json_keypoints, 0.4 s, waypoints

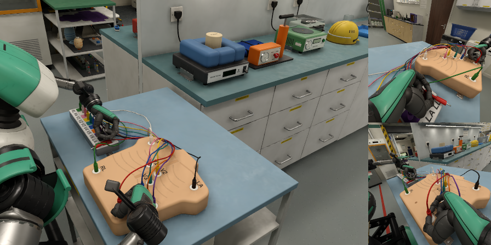R 297 -259 910, -35 63 -70, 85 52 5, 1, tips 19 35 107, 19 58 107, 7 45 62, -10 43 56, -22 42 51. L 391 57 887, -42 -61 -68, -82 58 -1, 0, tips 16 -42 107, 19 -51 108, 7 -45 63, -10 -43 56, -22 -42 51. Base. Camera 95 -792 1523, 51 68 -53, 82 -57 5
{"right": {"points": [338.4, -334.0, 994.2, 287.8, -264.4, 909.9, 305.9, -253.3, 910.9], "thumb": [18.6, 35.3, 106.6], "index": [18.6, 57.8, 107.4], "middle": [6.5, 45.1, 62.2], "ring": [-10.1, 43.4, 55.7], "little": [-22.0, 41.6, 50.8]}, "left": {"points": [441.8, 130.1, 967.9, 383.1, 63.2, 886.8, 399.4, 51.6, 887.0], "thumb": [16.5, -42.1, 107.1], "index": [19.2, -51.3, 108.2], "middle": [6.5, -45.1, 63.2], "ring": [-9.8, -43.1, 55.9], "little": [-22.0, -41.9, 50.9]}, "base": [0.0, 0.0, 0.000]}

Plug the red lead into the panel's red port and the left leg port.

{"right": {"points": [338.7, -334.1, 992.0, 288.4, -264.1, 907.8, 305.5, -253.7, 908.7], "thumb": [17.3, 54.3, 93.7], "index": [22.4, 40.2, 95.9], "middle": [6.5, 44.6, 62.9], "ring": [-10.1, 43.0, 55.6], "little": [-21.5, 41.4, 51.0]}, "left": {"points": [441.9, 129.9, 967.9, 383.3, 62.9, 886.7, 399.6, 51.4, 886.9], "thumb": [20.0, -56.7, 97.5], "index": [22.7, -37.6, 98.7], "middle": [6.5, -45.1, 63.1], "ring": [-10.3, -42.6, 56.0], "little": [-21.7, -42.0, 50.8]}}
